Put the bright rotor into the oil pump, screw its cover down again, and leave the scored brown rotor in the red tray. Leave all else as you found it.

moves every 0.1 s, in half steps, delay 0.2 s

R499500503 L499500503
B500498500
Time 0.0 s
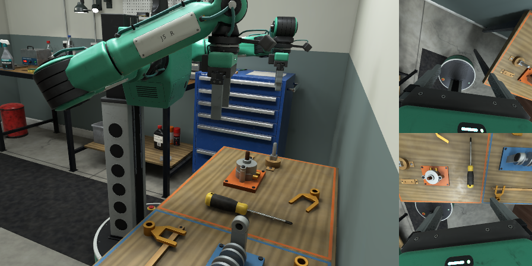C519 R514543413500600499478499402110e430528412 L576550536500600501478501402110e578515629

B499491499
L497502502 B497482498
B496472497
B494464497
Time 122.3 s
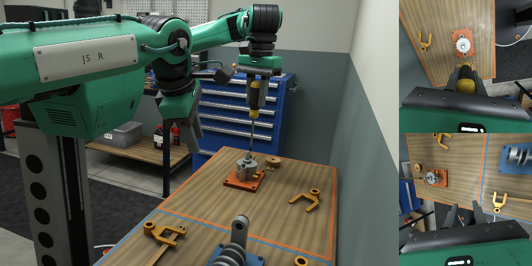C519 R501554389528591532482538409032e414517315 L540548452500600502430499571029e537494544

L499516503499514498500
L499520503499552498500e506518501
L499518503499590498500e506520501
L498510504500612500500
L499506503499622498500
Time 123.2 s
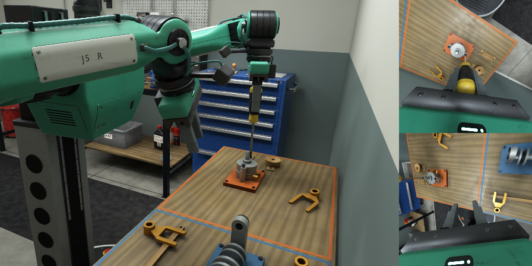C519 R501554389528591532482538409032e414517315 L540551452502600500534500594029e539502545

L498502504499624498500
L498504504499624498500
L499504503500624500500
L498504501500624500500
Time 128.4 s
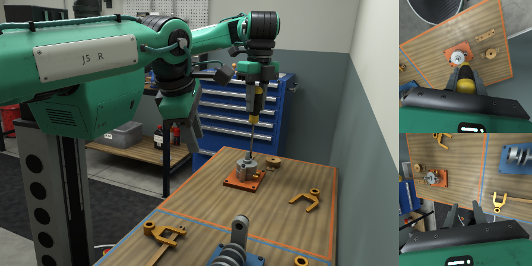C519 R501554389528591532482538409032e414517315 L540552451501600499594499533029e538498545

L499504503500626500500
L499504503500628500500
L498504504500628500500
L498504504500626500500e505522497
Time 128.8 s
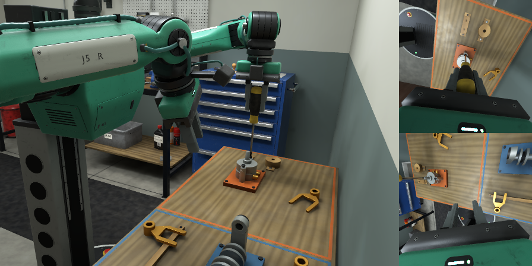C519 R501554389528591532482538409032e414517315 L540552451500600499584500446029e540503545

L498504504500626500500
L498504504500626500500
L499504503500626500500
L500504504500626500500e504518495
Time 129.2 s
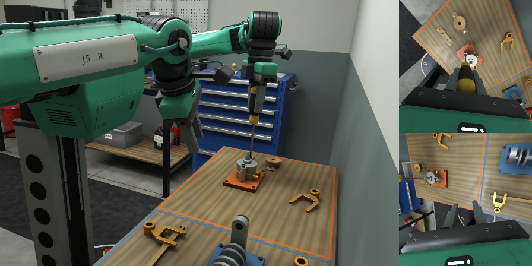C519 R501554389528591532482538409032e414517315 L540552452499600500511500401029e541507544

L500504504500626500500
L499504506500618500500
L499504503500576500500
L499504503500530500500
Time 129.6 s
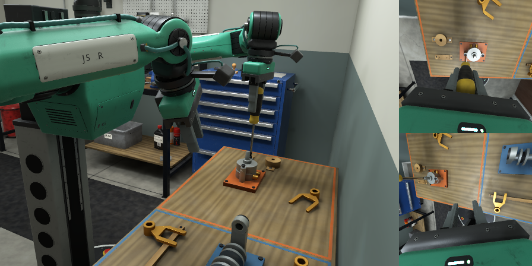C519 R501554389528591532482538409032e414517315 L540552452499600501429500429029e541510543

hold
hold
L498494504500506500500
L498486504500500500500
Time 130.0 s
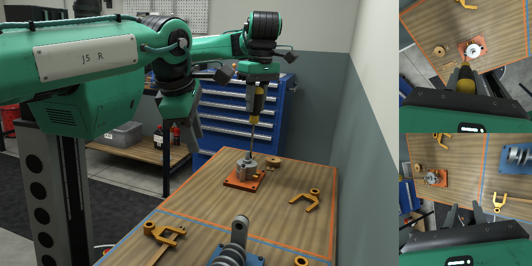C519 R501554389528591532482538409032e414517315 L540552452499600501415500447029e541511543

L498486504500456500500
L499492503498408501500e497482502
L499496503498384501500
L499498503498376501500
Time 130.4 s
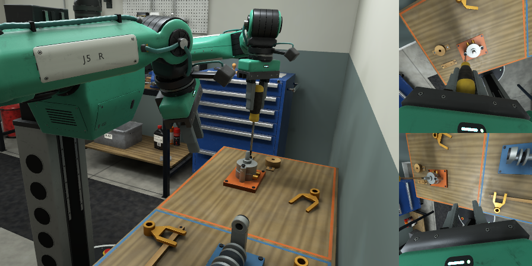C519 R501554389527591532482538409032e414517315 L540550452499600501427500431029e541508543

L498498501500374500500
L498498501501374502500
L498498501499376503500e495478503
L498498504498376501500
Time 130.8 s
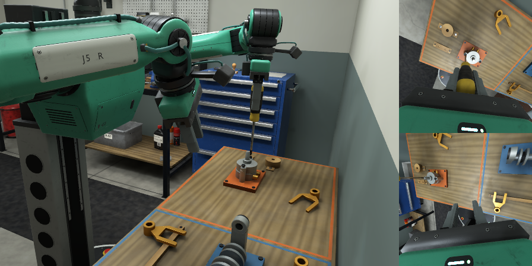C519 R501554389528591532482538409032e414517315 L540550452499600500507500400029e540505544

L498496504500378500500
L498498504500376500500
L498498501500376500500
L499498503500376500500e493474500
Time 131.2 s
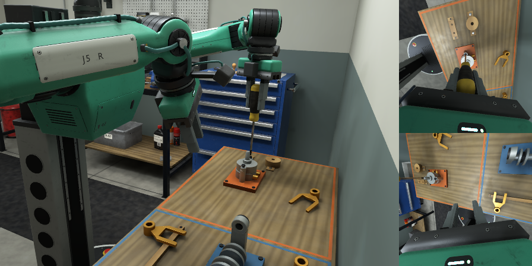C519 R501554389528591532482538409032e414517315 L540550452499600499582500443029e539501545

L499496503498376501500
L499498503498374501500
L499498503500374500500
L499498503501374502500e491470494
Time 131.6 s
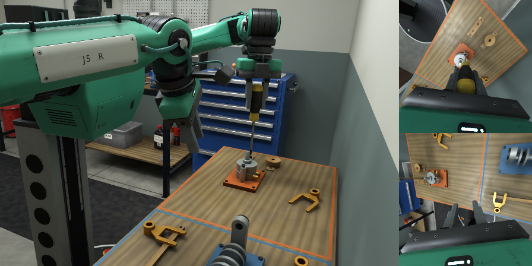C519 R501554389527591532482538409032e414517315 L540550452501600498596500529029e538495546

L499498503500374500500
L498498504500374500500
L498498504500376500500
L498500504498376501500
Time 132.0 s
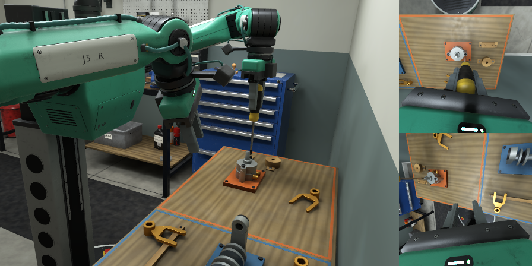C519 R501554389528591532482538409032e414517315 L540550452502600500537500593029e536489545

L497500502498376501500e487470491
L497502502501384502500
L499506503501424502500
L499512503500478500500
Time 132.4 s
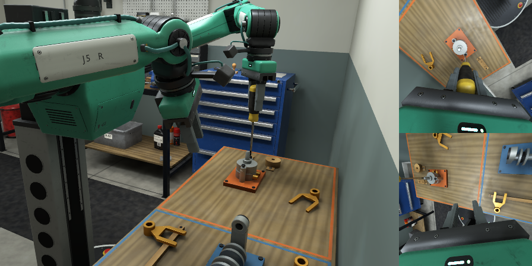C519 R501554389527591532482538409032e414517315 L540550452502600501451500587029e533483543

L499510503500540500500
L499504503500588500500
L499504503500616500500e513532506
L499504503500624500500
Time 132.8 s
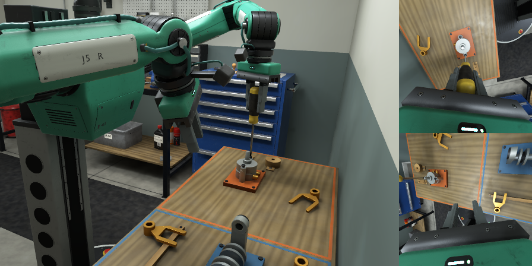C519 R501554389528591532482538409032e414517315 L540552452501600501449500586029e534485543

L498504504499628498500
L498504504499628498500
L499504503500628500500e510530505
L499504503500626500500
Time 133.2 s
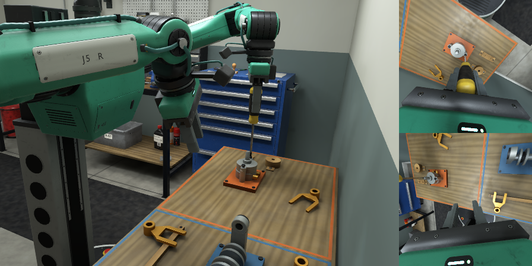C519 R501554389528591532482538409032e414517315 L540552452502600500533499594029e536492545

L499504503500628500500
L498504504500626500500
L499504503500626500500e508528502
L498504504500626500500
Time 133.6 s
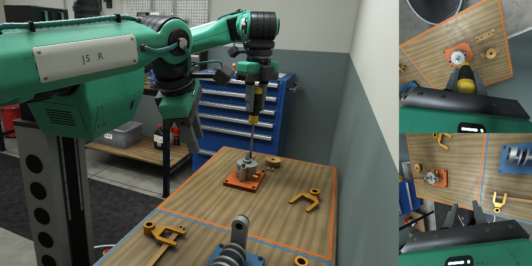C519 R501554389528591532482538409032e414517315 L540552451501600499595499532029e538497545

L498504504500626500500
L498504504500626500500
L499504503500628500500e507526496
L499504503500628500500
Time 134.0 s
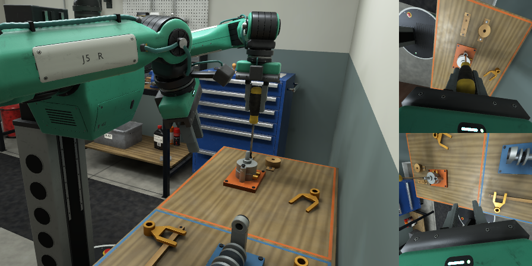C519 R501554389528591532482538409032e414517315 L540552451500600498585499447029e539502545

L498504504500626500500
L498504504499626498500e505524497
L498504504500628500500
L499504503500626500500
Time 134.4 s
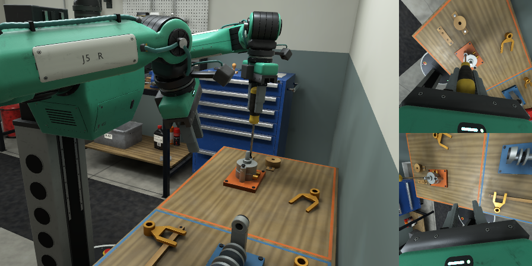C519 R501554389528591532482538409032e414517315 L540552452499600500511500401029e540506544

L499506503500628500500e504520495
L500504504500620500500
L498496504500576500500
L498488504500522500500
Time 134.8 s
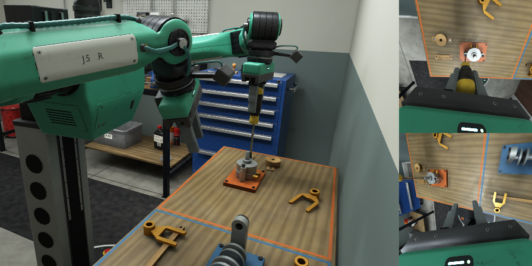C519 R501554389528591532482538409032e414517315 L540552452499600501429500429029e541509543

L498486504500458500500
L498490504498406501500
L499496503498382501500e496482505
L499498503500376500500
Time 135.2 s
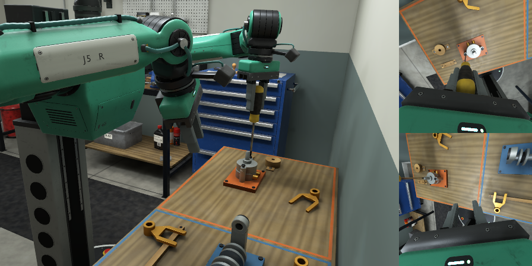C519 R501554389527591532482538409032e414517315 L540550452499600501430500429029e541508544

L498498501501376502500
L498498501498376501500
L499498503498378501500e495478503
L499498503498376501500
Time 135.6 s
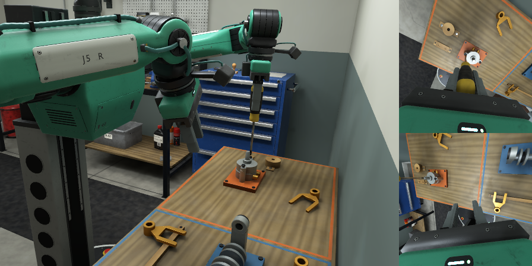C519 R501554389528591532482538409032e414517315 L540550451498600500511500401029e540504544

L499496503500376500500
L498498501500376500500
L497498502501376502500
L498498504498376501500e493474500
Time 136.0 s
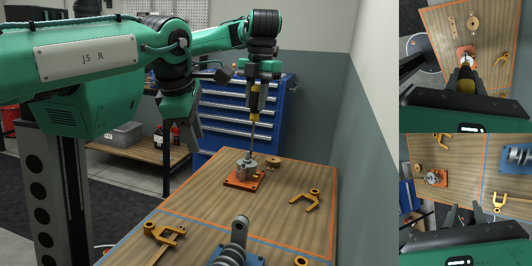C519 R501554389528591532482538409032e414517315 L540550452500600498584499446029e539499545

L499498503498374501500
L499496503500374500500
L499498503501374502500
L499498503500374500500e490470495
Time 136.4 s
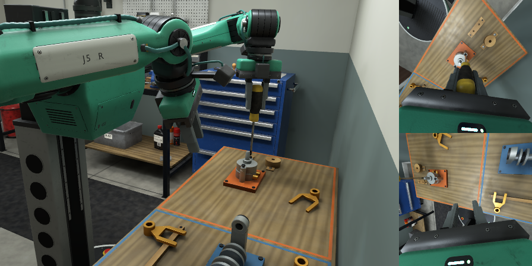C519 R501554389528591532482538409032e414517315 L540550452501600498595500532029e537494545

L498498504500376500500
L498496504500376500500
L499498503498374501500
L498500504498374501500e487470491
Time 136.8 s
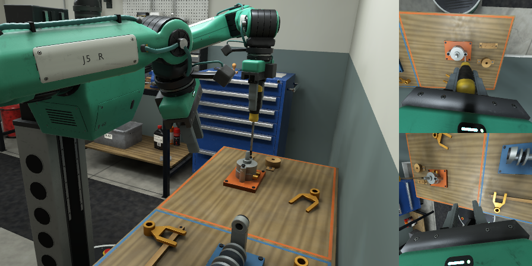C519 R501554389527591532482538409032e414517315 L540550452502600500534500594029e535488544

L498500504501376502500
L497500502501386502500
L498500501500426500500
L499498503500470500500
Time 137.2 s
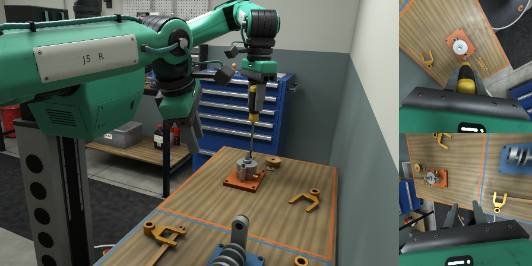C519 R501554389527591532482538409032e414518315 L540551452501600501447500585029e532482543

hold
hold
L498506504499504498500
L499512503499514498500
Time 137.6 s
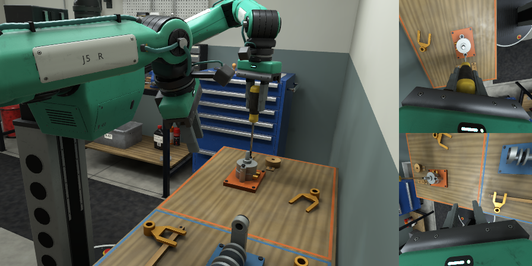C519 R501554389528591532482538409032e414517315 L540551452501600501430499571029e532481543

L499510503500552500500
L499504503500592500500e512526504
L499504503500616500500
L499504503500624500500
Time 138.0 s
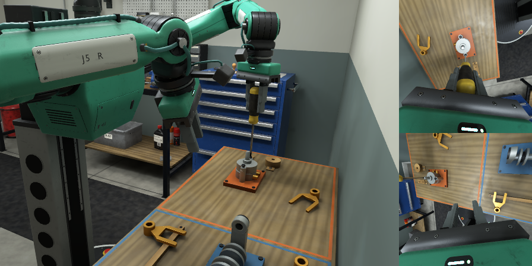C519 R501554389528591532482538409032e414517315 L540552452502600501449500586029e533484543

L498504504500626500500
L498504504500626500500e512532504
L498504504500626500500
L498504504500626500500
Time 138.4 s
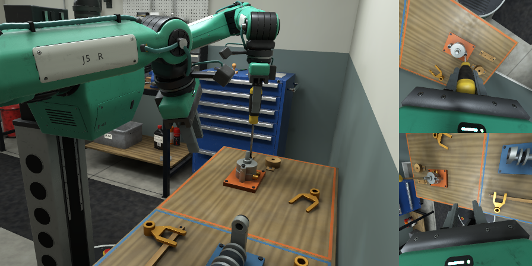C519 R501554389528591532482538409032e414517315 L540552452502600500533500594029e536490545

L498504504500624500500
L499504503500626500500e510530501
L499504503500626500500
L498504504500626500500
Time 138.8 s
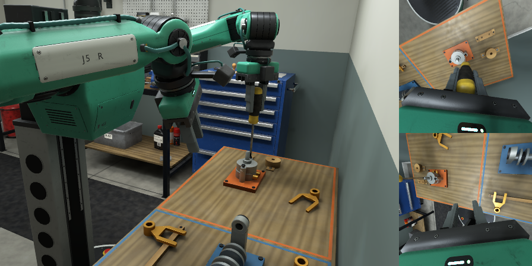C519 R501554389528591532482538409032e414517315 L540552451501600498594500533029e538496545

L498504504499626498500e507528500
L498504504500626500500
L499504503500626500500
L499504503501628497500e506524494
